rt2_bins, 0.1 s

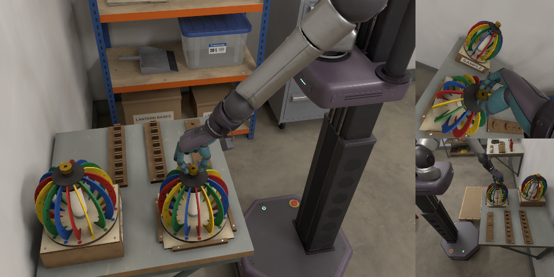R 482 194 213, 0 1 -100, 97 -23 0, 22, tips 15 27 124, 24 64 125, 6 63 125, -10 43 56, -22 42 51. Base. Camera 593 923 991, -15 -72 -67, -98 19 1

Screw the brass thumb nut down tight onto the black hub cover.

0 128 128 128 127 128 89 238 128 128 128 128 128 128 128 128 128 128 128 128 128 128 128 128 128 128
